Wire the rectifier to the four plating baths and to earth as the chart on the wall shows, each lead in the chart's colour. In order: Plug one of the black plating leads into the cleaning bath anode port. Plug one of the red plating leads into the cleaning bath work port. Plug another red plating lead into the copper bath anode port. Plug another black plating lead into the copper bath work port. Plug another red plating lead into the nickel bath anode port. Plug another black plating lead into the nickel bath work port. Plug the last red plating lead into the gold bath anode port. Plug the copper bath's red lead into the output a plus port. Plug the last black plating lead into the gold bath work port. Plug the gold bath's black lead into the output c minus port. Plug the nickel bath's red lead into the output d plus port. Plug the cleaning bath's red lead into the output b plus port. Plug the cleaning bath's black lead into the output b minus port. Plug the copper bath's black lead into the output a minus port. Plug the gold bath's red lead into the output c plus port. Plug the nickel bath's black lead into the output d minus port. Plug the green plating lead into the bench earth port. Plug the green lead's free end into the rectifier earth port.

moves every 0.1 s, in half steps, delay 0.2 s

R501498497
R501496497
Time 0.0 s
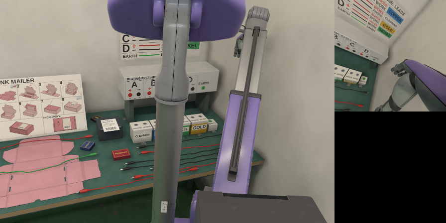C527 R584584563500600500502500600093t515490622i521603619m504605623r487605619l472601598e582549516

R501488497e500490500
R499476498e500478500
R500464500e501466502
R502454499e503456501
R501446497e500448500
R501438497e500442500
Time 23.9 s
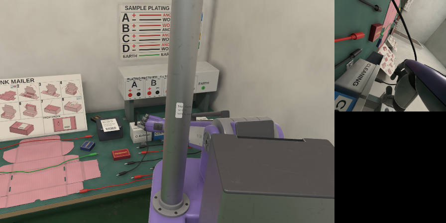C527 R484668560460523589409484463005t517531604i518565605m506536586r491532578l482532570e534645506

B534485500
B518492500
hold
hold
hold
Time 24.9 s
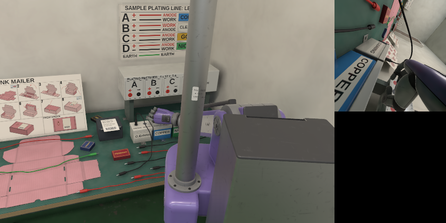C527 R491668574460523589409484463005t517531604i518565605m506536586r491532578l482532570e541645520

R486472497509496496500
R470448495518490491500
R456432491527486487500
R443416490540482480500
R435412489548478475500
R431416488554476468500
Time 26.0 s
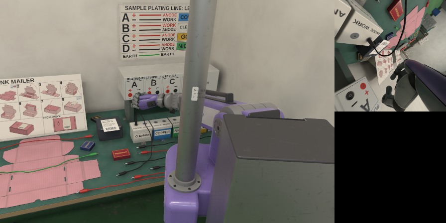C527 R466639571438489577427544447005t517531604i518565605m506536586r491532578l482532570e524621523

R453488495560474462500
R456494498558474462500
R456502498558472462500
R459504499558472462500
R460508496556470463500
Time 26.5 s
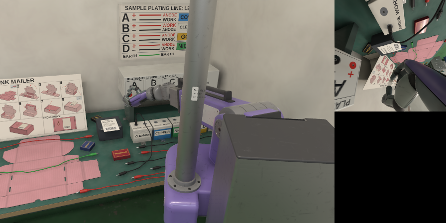C527 R453636569417479552458585468005t517531604i518565605m506536586r491532578l482532570e514614526

R463512497556470461500
R463516497556468461500
R463518499556466461500
R465520499554464462500
R465522499552464463500
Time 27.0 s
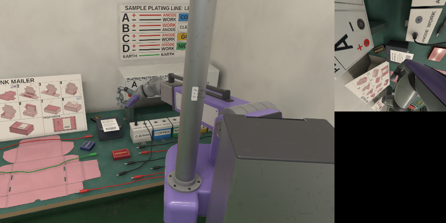C527 R442639567402491520492599508005t517531604i518565605m506536586r491532578l482532570e503611530

R465524499552462463500
R465524499552462463500
R467526498552460463500
R467528498550460463500
R467530498548458464500
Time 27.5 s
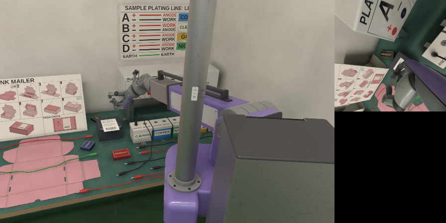C527 R433647566403520490512585552005t517531604i518565605m506536586r491532578l482532570e492610532

R466532496546458463500
R466534496548456462500
R466534496545454461500
R466536496545452461500
R466536494543452462500
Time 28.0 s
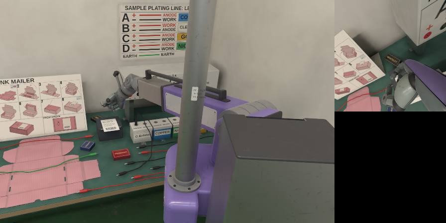C527 R426656565422556473508552585005t517531604i518565605m506536586r491532578l482532570e478612533

R467540493543452462500
R467540493540452461500
R467542493540452459500
R467542492538450459500
R469546491538450459500
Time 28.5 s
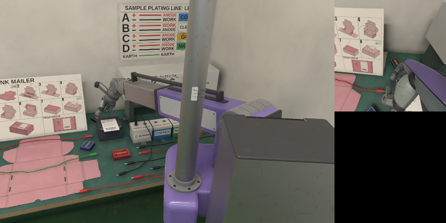C527 R418668564458587474482521596005t517531604i518565605m506536586r491532578l482532570e463616532

R470548490536452460500
R473552491531458464500
R478554493525464471500
R487556494518474480500
R494548496510484487500
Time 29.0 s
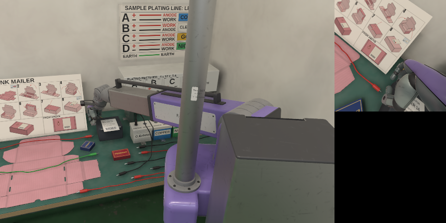C527 R412680563497600493449505586005t517531604i518565605m506536586r491532578l482532570e449625527

R497536497
R499524498
R501516497
R502516499498500501500l501501501
hold
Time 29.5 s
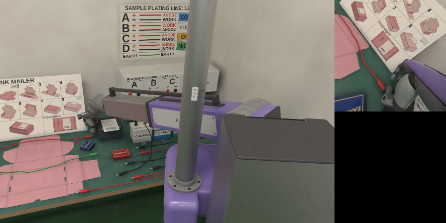C527 R411689563505600501441503581005t517531604i518565605m506536586r491532578l481532570e446631526

hold
Rl501502501
hold
Rl502502502
hold
hold
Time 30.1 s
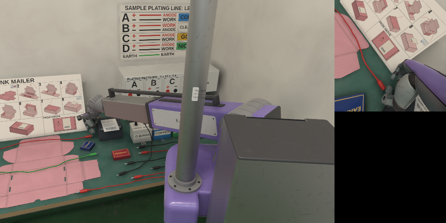C527 R411689563506600502441502580005t517531604i518565605m506536586r491532578l482533570e445631526

R502510499
R502506499
R499500498494502500500l502501502
R499494498499502496500
R497496499504504488500
R499496498509508479500
R499500496515510473500l500500499
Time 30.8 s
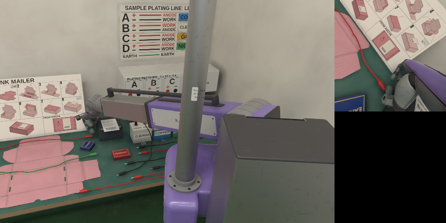C527 R410689562510599503442504581005t517531604i518565605m506536586r491532579l483533571e443631525

R499500496520510473500
R499502498517508478500
R499500498513506484500
R502498499507504491500
R501498497
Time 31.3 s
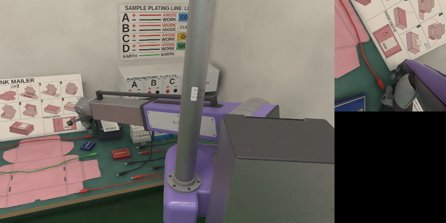C527 R411689563529595514448504586005t517531604i518565605m506536586r492532578l482533570e433632519

hold
hold
hold
R499506498
R497518499
R495528498500498500500
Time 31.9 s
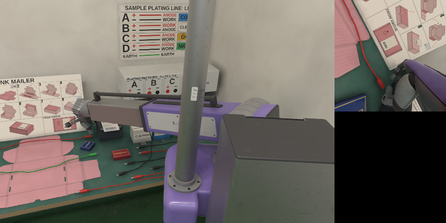C527 R410690562531594515449503586005t517531604i518565605m506536586r492532578l482533570e432633518

R492534497
R494532496
R497524499
R502516499
R502510499
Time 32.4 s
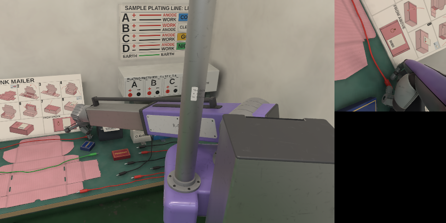C527 R409697562531594515449504586005t517531604i518565605m506536586r492532578l482533570e430640518

hold
hold
Rt500503500i500497500
Rt501505500i501495500
Rt500505500
R504502499i501495499
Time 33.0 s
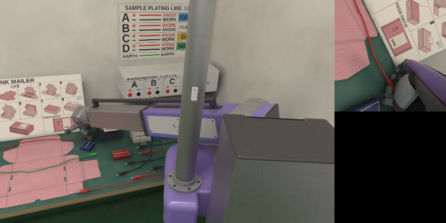C527 R409698562531594515448503586002t517533604i518563605m506536586r492532578l482533570e430641518

Rt500499500i500498500
Rt501501498i501496498m500500499r500499498l500500499
Rt501507495i501492495m500498496r500499496l501499496
Rt501511493i502489493
R502496499t501509495i502492496m500498496r500499496l502499496
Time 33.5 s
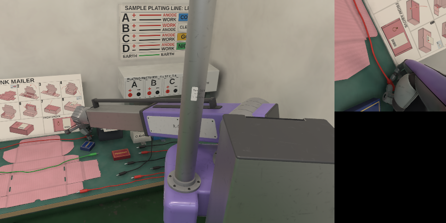C527 R409698562531594515448503586000t518535604i519559603m506536585r492531577l482532569e430641518

R502490499t501507497i501495499m500498496r500499496l502500496
R503476497t500506497i500497500m500499496r500499496l502500496
R507460491500504500500i500496499m501499496r500499496l501499496
R512442480500508500500m501499496r500499496l500499496
R520430469500514500500t501505496i501495497m500499496r500499496l500499496
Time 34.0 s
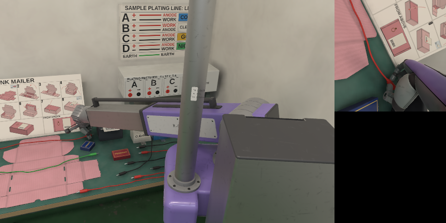C527 R409695561531594515449504586000t517536604i519559604m506533579r492530571l484531562e431638518

R531430452500520500500m500499496r500499496
R539438435500524500500t501506496i501493496m500499496r500499496l500500498
R546452424500526500500t501507495i501492496m500500496r500500496
R549466416500526500500t502509494i502491495
R551480411499526498500t502510494i502490495m500501498r500500497
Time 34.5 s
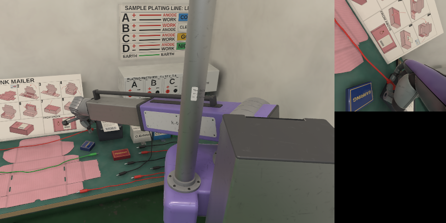C527 R417680549532594510464503593000t517536604i519558604m507532573r492528566l483530557e435625506

R552490409499526498500t502511493i502489494m500500498r500500497l501501500
R552502409499524498500t502512492i502489493
R552512409499524498500m500500499
R551524409499524498500
R548534413499526498500
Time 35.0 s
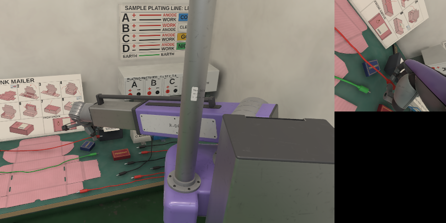C527 R429679527534594503484503599000t518536604i519557603m507532570r492528564l483531556e442623487

R544544421497526499500
R539552429497524499500
R531552443498520501500
R522550457500516500500
R514542475
